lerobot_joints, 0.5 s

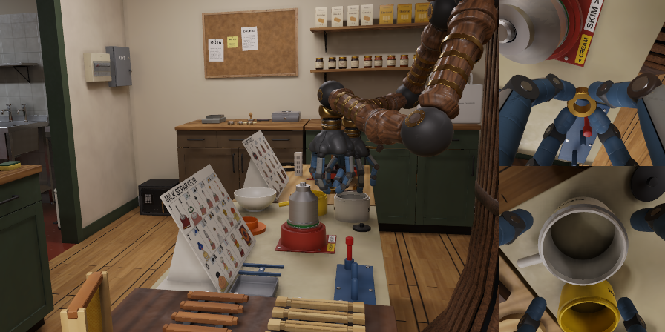R joints 80 50 -127 127 38 -91 39, 401 -209 914, 0 0 -100, 93 35 0, 147, tips 0 -83 179, 83 0 179, 0 84 179, -83 0 179. L joints 68 44 -109 126 43 -104 122, 457 162 986, 0 0 -100, -48 -88 0, 28, tips 0 24 177, 23 0 177, 0 -24 177, -24 0 177. Torso joints 553. Base. Camera 382 1612 1337, 22 -96 -19, -98 -22 -3
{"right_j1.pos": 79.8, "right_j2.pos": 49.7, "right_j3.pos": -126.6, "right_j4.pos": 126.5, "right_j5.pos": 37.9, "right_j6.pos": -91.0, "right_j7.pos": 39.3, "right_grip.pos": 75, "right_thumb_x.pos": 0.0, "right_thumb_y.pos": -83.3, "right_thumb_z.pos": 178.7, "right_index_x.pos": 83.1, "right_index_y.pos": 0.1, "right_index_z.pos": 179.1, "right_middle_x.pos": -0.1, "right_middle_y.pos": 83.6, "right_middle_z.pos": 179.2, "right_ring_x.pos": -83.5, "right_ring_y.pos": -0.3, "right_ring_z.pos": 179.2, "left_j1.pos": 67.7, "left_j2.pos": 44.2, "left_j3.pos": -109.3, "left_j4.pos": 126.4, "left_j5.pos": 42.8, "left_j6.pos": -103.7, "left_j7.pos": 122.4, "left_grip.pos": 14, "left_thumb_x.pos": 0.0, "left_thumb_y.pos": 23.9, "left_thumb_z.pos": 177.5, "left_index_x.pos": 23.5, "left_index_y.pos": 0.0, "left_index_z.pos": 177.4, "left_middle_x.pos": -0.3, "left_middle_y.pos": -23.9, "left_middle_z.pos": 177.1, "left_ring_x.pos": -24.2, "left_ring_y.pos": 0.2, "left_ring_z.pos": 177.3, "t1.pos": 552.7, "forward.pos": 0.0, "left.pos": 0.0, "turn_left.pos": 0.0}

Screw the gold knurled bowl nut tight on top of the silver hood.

{"right_j1.pos": 79.9, "right_j2.pos": 49.8, "right_j3.pos": -126.7, "right_j4.pos": 126.8, "right_j5.pos": 37.8, "right_j6.pos": -91.1, "right_j7.pos": 39.4, "right_grip.pos": 76, "right_thumb_x.pos": 0.0, "right_thumb_y.pos": -82.8, "right_thumb_z.pos": 178.6, "right_index_x.pos": 82.9, "right_index_y.pos": 0.1, "right_index_z.pos": 179.1, "right_middle_x.pos": -0.1, "right_middle_y.pos": 83.1, "right_middle_z.pos": 179.1, "right_ring_x.pos": -83.1, "right_ring_y.pos": -0.3, "right_ring_z.pos": 179.2, "left_j1.pos": 48.0, "left_j2.pos": 47.4, "left_j3.pos": -92.7, "left_j4.pos": 116.3, "left_j5.pos": 49.4, "left_j6.pos": -105.5, "left_j7.pos": 137.3, "left_grip.pos": 7, "left_thumb_x.pos": 0.0, "left_thumb_y.pos": 10.9, "left_thumb_z.pos": 170.5, "left_index_x.pos": 3.5, "left_index_y.pos": 2.0, "left_index_z.pos": 166.4, "left_middle_x.pos": 0.0, "left_middle_y.pos": -5.5, "left_middle_z.pos": 166.5, "left_ring_x.pos": -4.1, "left_ring_y.pos": 0.1, "left_ring_z.pos": 166.7, "t1.pos": 551.9, "forward.pos": 0.1, "left.pos": 0.1, "turn_left.pos": 0.0}
